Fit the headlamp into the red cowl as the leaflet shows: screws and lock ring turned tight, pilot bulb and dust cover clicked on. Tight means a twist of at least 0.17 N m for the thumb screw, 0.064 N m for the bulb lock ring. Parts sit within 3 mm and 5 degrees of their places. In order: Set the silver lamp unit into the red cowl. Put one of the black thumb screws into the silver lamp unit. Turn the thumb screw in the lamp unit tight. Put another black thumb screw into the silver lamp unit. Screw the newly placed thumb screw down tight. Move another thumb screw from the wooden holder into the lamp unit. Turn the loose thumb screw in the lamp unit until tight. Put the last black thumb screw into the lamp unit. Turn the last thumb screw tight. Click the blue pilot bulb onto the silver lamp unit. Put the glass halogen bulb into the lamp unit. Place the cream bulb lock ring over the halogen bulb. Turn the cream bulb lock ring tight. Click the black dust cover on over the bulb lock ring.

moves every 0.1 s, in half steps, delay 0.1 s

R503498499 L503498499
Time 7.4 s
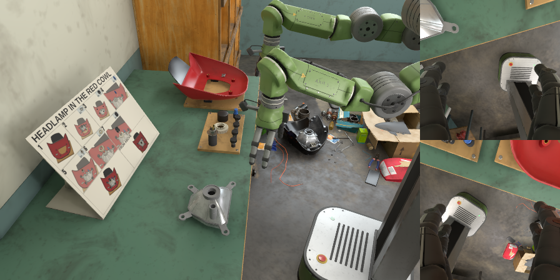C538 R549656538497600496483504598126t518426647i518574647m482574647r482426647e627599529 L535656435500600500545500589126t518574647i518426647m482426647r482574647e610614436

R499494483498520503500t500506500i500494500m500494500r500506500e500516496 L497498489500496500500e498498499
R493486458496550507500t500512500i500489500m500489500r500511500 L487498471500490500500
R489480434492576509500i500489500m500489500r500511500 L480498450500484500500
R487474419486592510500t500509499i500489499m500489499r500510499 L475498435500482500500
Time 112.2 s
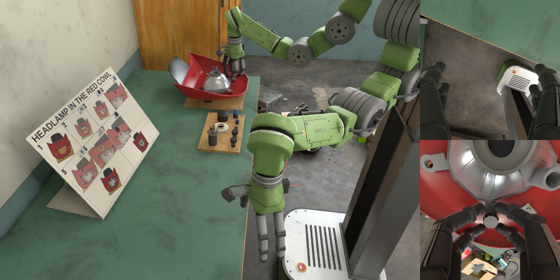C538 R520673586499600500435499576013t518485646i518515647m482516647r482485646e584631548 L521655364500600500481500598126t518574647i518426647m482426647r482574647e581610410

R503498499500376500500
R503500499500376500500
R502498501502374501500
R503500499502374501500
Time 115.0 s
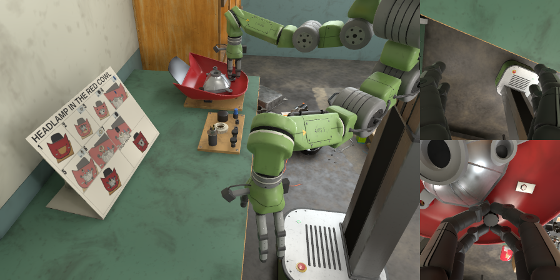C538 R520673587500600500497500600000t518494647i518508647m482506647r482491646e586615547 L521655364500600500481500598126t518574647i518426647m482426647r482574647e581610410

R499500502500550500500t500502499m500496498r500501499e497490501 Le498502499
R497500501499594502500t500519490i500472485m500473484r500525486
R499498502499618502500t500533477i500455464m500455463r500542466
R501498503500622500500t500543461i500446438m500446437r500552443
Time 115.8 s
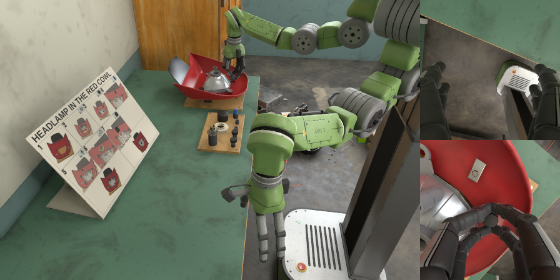C538 R520673587500600500596500528000t518497645i518505646m482504646r482496644e586618547 L521656364500600500481500598126t518574647i518426647m482426647r482574647e581611410

R504496500500624500500t500540464
R504498500500622500500
R504498500500622500500
R506498499500624500500
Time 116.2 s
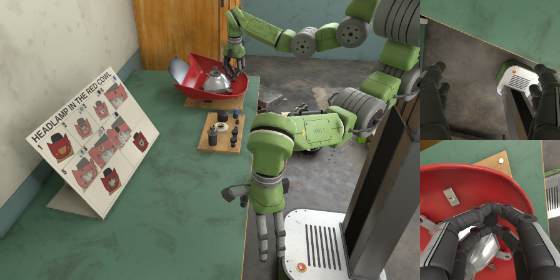C538 R520673587500600500583500444000t518497645i518505646m482504646r482496644e585621547 L521655364500600500481500598126t518574647i518426647m482426647r482574647e581611410

R506498499500624500500
R506498499500624500500
R504498500500624500500
R504498500500624500500
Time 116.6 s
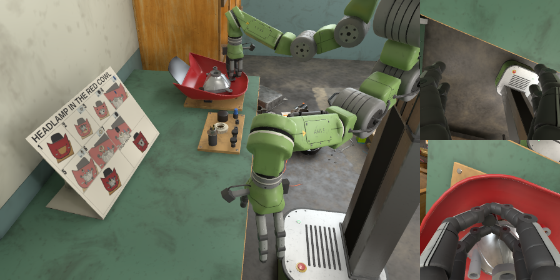C538 R520673586500600500509500400000t518497645i518505646m482505646r482497644e585624547 L521656364500600500481500598126t518574647i518426647m482426647r482574647e581611410

R503498499499622502500
R504500498499624502500
R504500498497624501500
R505500496498624499500
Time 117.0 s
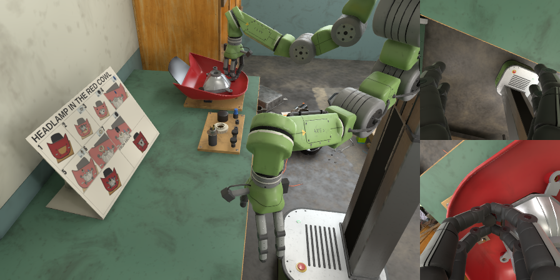C538 R520673587499600501429500430000t518497645i518505646m482505646r482497644e585627547 L521655364500600500481500598126t518574647i518426647m482426647r482574647e581611410

R505500496498624499500
R503500495498622499500r500549447
R503500495497622501500
R503500495499616502500
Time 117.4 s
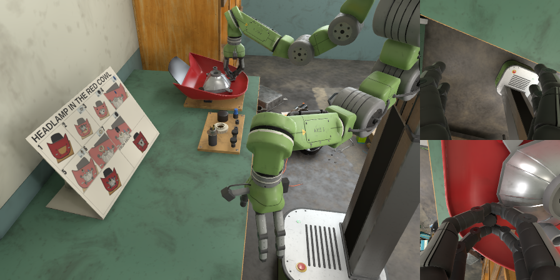C538 R520673587500600500400500509000t518497645i518505646m482505646r482497643e584629548 L521655364500600500481500598126t518574647i518426647m482426647r482574647e581611410

R501500494500576500500
hold
hold
R500498496
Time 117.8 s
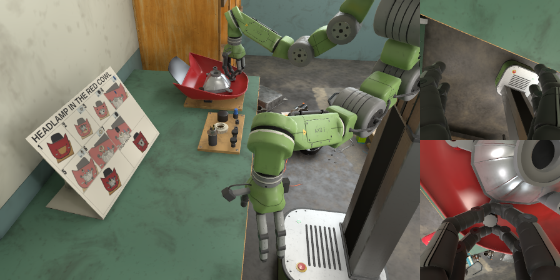C538 R520673587500600501414499552000t518497645i518505646m482505646r482497643e584630548 L522655364500600500481500598126t518574647i518426647m482426647r482574647e581611410

Ri500447440m500447439r500549448
R500498496499500502500t500531476i500455459m500455458r500540465
Rt500508493i500481487m500482487r500515491
Rt500490501i500506499m500507499r500492502
Rt500489502i500510501m500510500r500489503
Ri500510502
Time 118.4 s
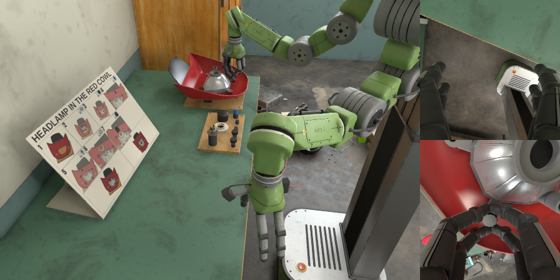C538 R520673587499600501415499552000t518494644i518505645m482507646r482496644e584630548 L522655364500600500481500598126t518574647i518426647m482426647r482574647e581611410

R501500494r500490503
hold
R503498499500494500500r500498500
R503486502500474500500
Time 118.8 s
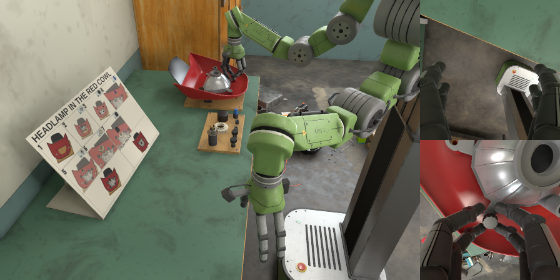C538 R519673586499600500414499552013t518485647i518514647m482515646r482485647e584630548 L521656364500600500481500598126t518574647i518426647m482426647r482574647e581611410

R503476502500450500500t500497500i500503500m500503500r500499500
R505476508500438500500t500492500i500508500m500508500r500493500
R504484512500434500500i500508500
R502492515501434498500
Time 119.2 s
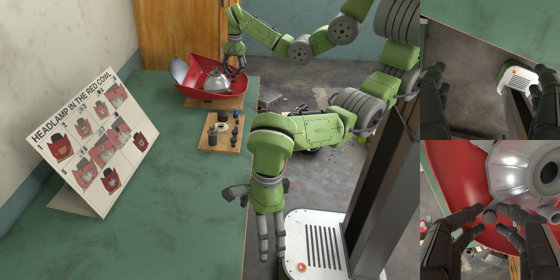C538 R520669587499600500403499525019t518482647i518517647m482517646r482483647e584628548 L521655364500600500481500598126t518574647i518426647m482426647r482574647e581611410

R498498515501434498500
R492498516500436500500
R492500514500440500500
R495508508500462500500
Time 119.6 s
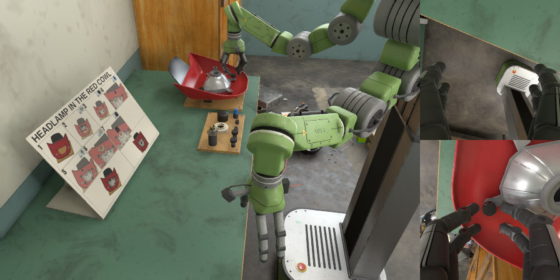C538 R519669590500600500402500478030t518477647i518523647m482523646r482477647e582626550 L521655364500600500481500598126t518574647i518426647m482426647r482574647e581611410

R501518503
R502520501
R503514499t500503500i500497500m500498500r500503500
R503508499t500509500i500491500m500492500r500509500
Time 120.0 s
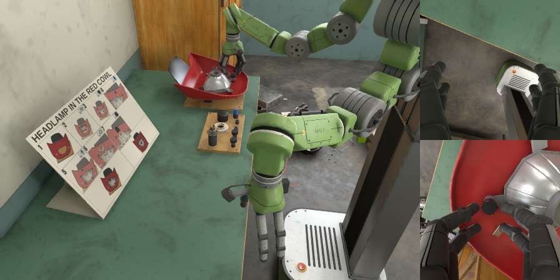C538 R518672591500600500408500462030t518477647i518523647m482523646r482477647e582626551 L521655364500600500481500598126t518574647i518426647m482426647r482574647e581611410

Rt500505498i500493498m500494498r500507498
Rt500520491i500471487m500471487r500529487
Rt500535478i500452466m500454468r500545467
Rt500544467i500444447m500450453r500550452
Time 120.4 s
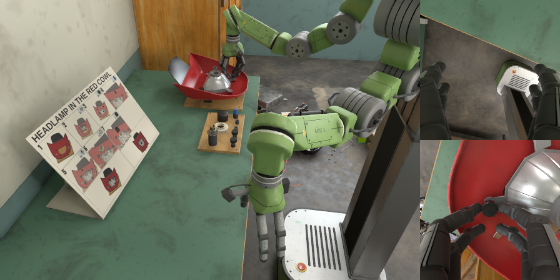C538 R518673591500600500407500462020t518482646i518518646m482513644r482488644e582626550 L522655364500600500481500598126t518574647i518426647m482426647r482574647e581611410

R503496499500504500500i500445448m500458460r500542459
R506496501500534500500t500544467i500444448m500458461r500543460
R511496502500568500500t500543468
R513494501499586502500
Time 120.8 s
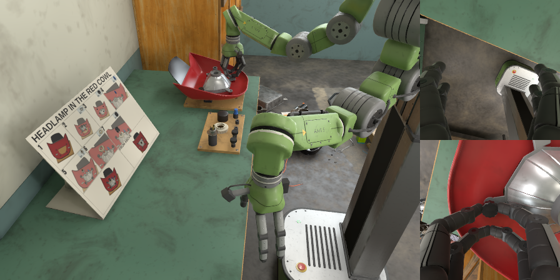C538 R519673591500600500404500470017t518484645i518517645m482504640r482496640e582627550 L521655364500600500481500598126t518574647i518426647m482426647r482574647e581611410

R514494500500588500500
R515494498500588500500
R515496495500588500500
R514496492500590500500
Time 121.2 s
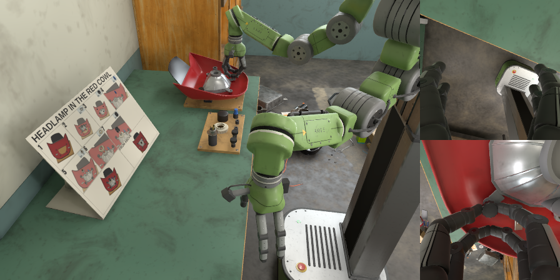C538 R521673591500600500405500531017t517484645i518517645m482505640r482496640e584629550 L521655364500600500481500598126t518574647i518426647m482426647r482574647e581611410

R514496492500590500500
R512496491499590502500
R511496490499584502500
R507494493498554499500
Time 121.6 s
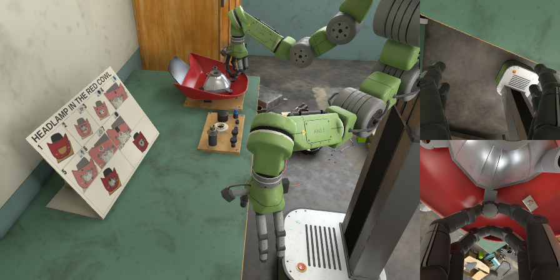C538 R523673589499600501442499581016t517484645i518517645m482505640r482496640e586632548 L521655364500600500481500598126t518574647i518426647m482426647r482574647e581611410

R507494497498522499500
hold
hold
R505496496500520500500
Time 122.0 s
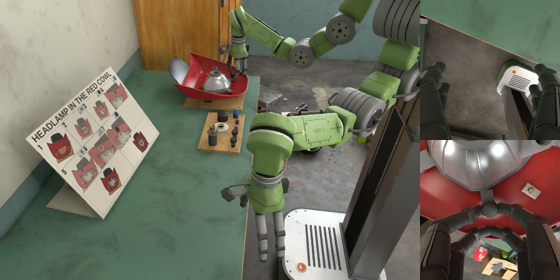C538 R524673588500600500462500593017t516484645i518517645m482505640r482496640e586632548 L521655364500600500481500598126t518574647i518426647m482426647r482574647e581611410

R506496494500534500500
R505494496499528502500t503543469i499444448
hold
Ri499444448
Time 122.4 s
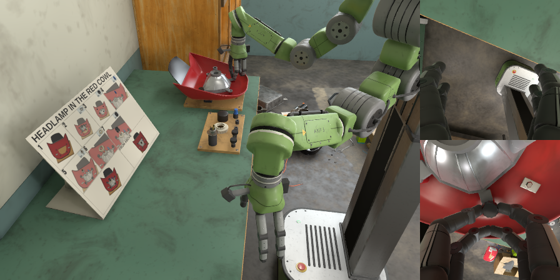C538 R524673588500600500477500597017t516484645i518517645m482505640r482496640e587633548 L521655364500600500481500598126t518574647i518426647m482426647r482574647e581611410

Ri499444448
Rt501535479i499452465m500465473r500535472
Rt500513495i499480492m500486493r500514493
Rt500499500i500500501m500499500r500500501
R504496498t500499500i500501500m500501500r500499500
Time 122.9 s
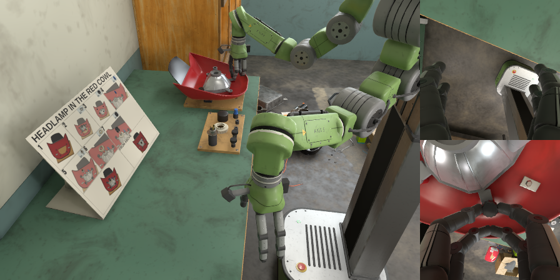C538 R524673588500600500477500597017t517484645i518517646m482505641r482496641e587633548 L521655364500600500481500598126t518574647i518426647m482426647r482574647e581611410

Rt500499499i500501499m500501499r500499499
Rt500499499i500501499m500501499r500499499
Rr500500499
hold
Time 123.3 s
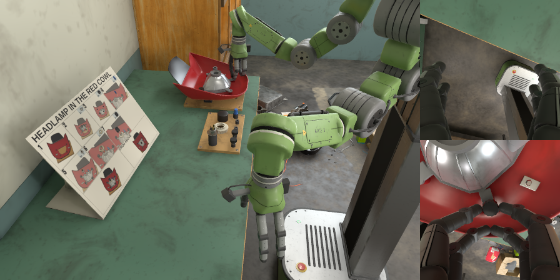C538 R524673588499600500478500598024t517481645i518521646m482508641r482493641e587633548 L522655364500600500481500598126t518574647i518426647m482426647r482574647e581611410

R502498501500496500500t500501500i500499499
R502488504500480500500i500498499
R501476506500460500500i500499499m500501500r500499500
R499476506500450500500
R499484506500448500500t501498501i500501501m500506502r500493502
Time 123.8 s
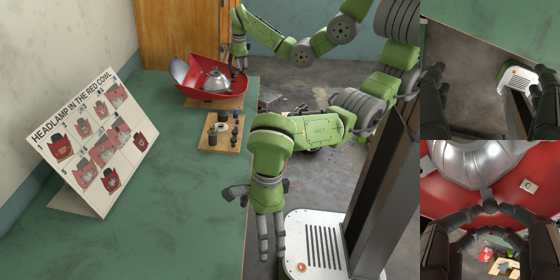C538 R524670588499600500465500594022t517482645i518520645m482508641r482493641e586631548 L521655364500600500481500598126t518574647i518426647m482426647r482574647e581611410

R497492508500448500500t501497501i500502501m500510504r500489504
R497496508500448500500t501496501i500503501m500511504r500488504
R496498507500448500500m500509503r500491503
R497500505500452500500t500498501m500506502r500494502
